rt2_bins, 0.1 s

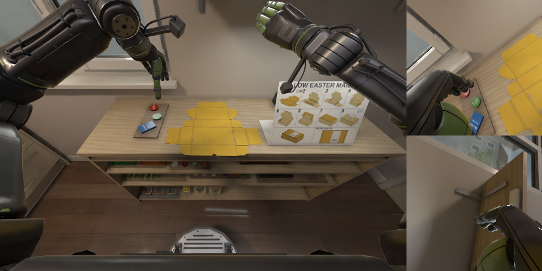R 630 -229 1298, 95 -29 -11, 31 89 32, 96, tips 15 -12 123, 21 106 124, 4 106 125, -13 107 122, -28 104 102. L 521 135 1175, 0 0 -100, -100 0 0, 96, tips 15 12 123, 21 -106 124, 4 -106 125, -13 -107 122, -28 -104 102. Base. Head 0 49. Camera 102 -1 1402, 66 0 -75, 0 -100 0

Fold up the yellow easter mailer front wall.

0 123 128 105 154 155 120 0 128 128 128 128 128 128 128 128 128 128 128 128 128 128 128 128 128 128 128 128 128 0 128 128 128 128 128 128 128 128 128 128 128 128 128 128 128 128 128 128 128 128
